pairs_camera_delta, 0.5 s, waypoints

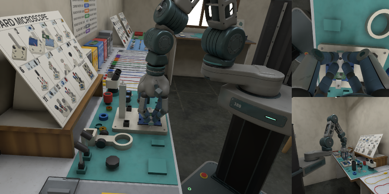R 19 66 712, -7 90 43, -75 -33 57, 16, tips 0 -17 158, 18 0 158, 0 18 158, -18 0 158. Base. Camera 1215, 7 -90 -43

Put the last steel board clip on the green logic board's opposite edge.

position x=-1 y=+1 z=+5 rotation rx=+0.0 ry=+2.1 rz=+1.7 grip=-15 thumb thumb_x=+0 thumb_y=+7 thumb_z=-3 index index_x=-10 index_y=+0 index_z=-5 middle middle_x=+0 middle_y=-9 middle_z=-4 ring ring_x=+8 ring_y=+0 ring_z=-4 | base forward=+0 left=+0 turn_left=+0.0
